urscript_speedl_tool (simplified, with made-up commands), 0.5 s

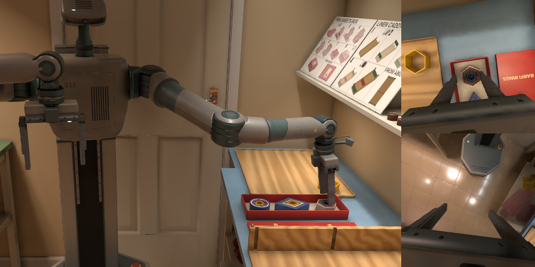R -376 420 1044, 0 100 0, 95 0 32, 128. L 475 633 1344, 18 98 2, 6 0 -100, 69. Base. Camera 694, 1 30 95, 100 -4 0

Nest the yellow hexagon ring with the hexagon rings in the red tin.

right: speedl(in_tool([0.000, 0.000, 0.000, 0.00, 0.00, 0.00]), a=5)
right: rq_move(0)
left: speedl(in_tool([0.079, -0.194, 0.015, -0.06, 0.20, 0.19]), a=5)
left: rq_move(82)
set_base([0.000, 0.000, 0.000])
